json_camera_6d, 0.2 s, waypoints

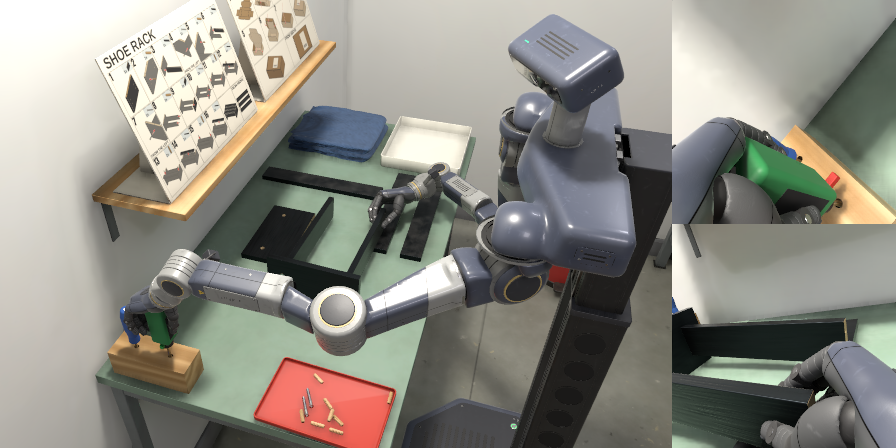R 126 -3 1682, -38 89 -26, -92 -38 7, 8, tips 19 35 124, 22 60 126, 5 57 125, -12 54 122, -27 56 108. L -365 215 1220, -2 82 57, 83 33 -45, 33, tips 27 -24 124, 21 -74 125, 4 -70 125, -12 -67 122, -28 -68 109. Base. Camera 1093, 0 -79 -62
{"right": {"position": [0.126, -0.003, 1.682], "rotation": [0.036, -0.262, -0.964, -0.923, -0.379, 0.068], "gripper": 0.008, "thumb": [0.019, 0.035, 0.124], "index": [0.022, 0.060, 0.126], "middle": [0.005, 0.057, 0.125], "ring": [-0.012, 0.054, 0.122], "little": [-0.027, 0.056, 0.108]}, "left": {"position": [-0.365, 0.215, 1.220], "rotation": [0.556, -0.460, 0.692, 0.831, 0.328, -0.449], "gripper": 0.033, "thumb": [0.027, -0.024, 0.124], "index": [0.021, -0.074, 0.125], "middle": [0.004, -0.070, 0.125], "ring": [-0.012, -0.067, 0.122], "little": [-0.028, -0.068, 0.109]}, "base": [0.000, 0.000, 0.000]}

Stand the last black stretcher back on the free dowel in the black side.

{"right": {"position": [0.126, -0.002, 1.683], "rotation": [0.038, -0.258, -0.965, -0.922, -0.382, 0.066], "gripper": 0.000, "thumb": [0.015, 0.079, 0.098], "index": [0.019, 0.028, 0.108], "middle": [0.005, 0.039, 0.115], "ring": [-0.012, 0.049, 0.119], "little": [-0.027, 0.056, 0.108]}, "left": {"position": [-0.365, 0.220, 1.224], "rotation": [0.555, -0.460, 0.693, 0.831, 0.329, -0.448], "gripper": 0.018, "thumb": [0.028, -0.071, 0.101], "index": [0.020, -0.042, 0.115], "middle": [0.004, -0.055, 0.118], "ring": [-0.012, -0.067, 0.122], "little": [-0.028, -0.068, 0.109]}, "base": [0.000, 0.000, 0.000]}
